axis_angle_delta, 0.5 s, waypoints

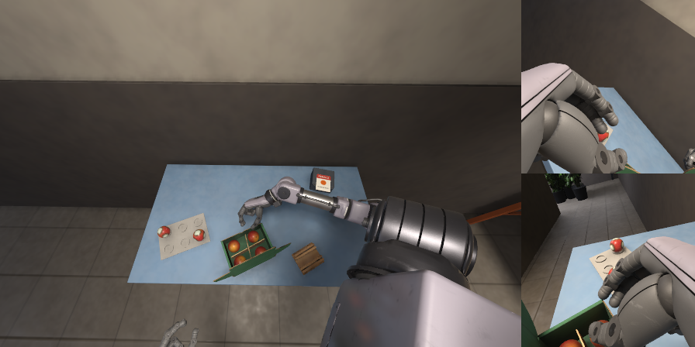R 352 -227 220, -14 73 -67, 98 18 0, 26, tips 15 26 125, 22 68 125, 5 67 125, -11 40 66, -27 38 60. L 321 128 300, 9 -95 -31, -100 -9 0, 26, tips 15 -26 124, 22 -68 125, 5 -67 126, -11 -40 66, -27 -38 60. Base. Head -60 58. Camera 195 -59 980, 27 -45 -85, -86 -51 0

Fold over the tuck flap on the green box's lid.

right position: 0.0 0.1 0.0; gripper: 2.6; thumb: 0.0 0.0 0.0; index: 0.0 0.0 0.0; middle: 0.0 0.1 0.0; ring: 0.0 0.0 0.0; little: 0.0 0.0 0.0
left position: 0.0 0.1 0.0; rotation: 0.97 -0.18 0.15 0.1; gripper: 2.6; thumb: 0.0 0.0 0.0; index: 0.0 0.0 0.0; middle: 0.0 0.0 -0.1; ring: 0.0 0.0 0.0; little: 0.0 0.0 0.0
base: -0.7 3.9 -17.6
